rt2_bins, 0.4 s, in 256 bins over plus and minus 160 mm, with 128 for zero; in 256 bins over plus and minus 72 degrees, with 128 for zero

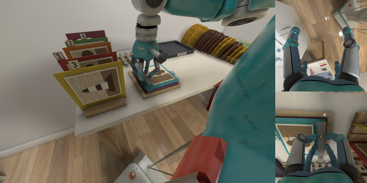R 323 -283 37, 0 -1 -100, 91 41 -1, 28, tips 0 -21 123, 22 0 123, 0 21 123, -21 0 123. L 344 467 347, 0 1 -100, 0 -100 -1, 126, tips 0 73 123, 73 0 123, 0 -73 123, -73 0 123. Base. Head -45 46. Camera 133 -57 248, 49 -49 -72, -71 -71 0

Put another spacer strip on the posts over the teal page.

0 129 129 127 128 128 128 228 128 128 128 128 128 128 127 129 128 128 127 128 128 128 128 128 128 128 0 128 128 128 128 128 128 128 128 128 128 128 128 128 128 128 128 128
